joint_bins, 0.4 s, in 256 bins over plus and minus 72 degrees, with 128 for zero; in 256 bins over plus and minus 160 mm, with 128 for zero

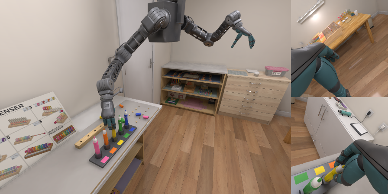R joints -43 22 57 79 64 -40 -25, 89 -753 127, 0 1 -100, 73 -69 -1, 13, tips 14 31 124, 25 60 126, 6 59 125, -10 40 63. L joints 50 39 -42 118 38 -98 49, 543 168 477, 0 0 -100, -100 0 0, 96, tips 15 12 123, 21 -106 124, 4 -106 125, -13 -107 122. Torso joints 728. Base. Camera 570 -1109 570, -53 73 -43, 81 58 -1

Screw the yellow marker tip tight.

154 111 139 142 49 108 208 1 129 128 128 128 128 128 128 128 128 128 128 126 128 128 128 128 128 128 128 255 128 128 128 128 128 128 128 128 128 128 128 128 128 128 128 128
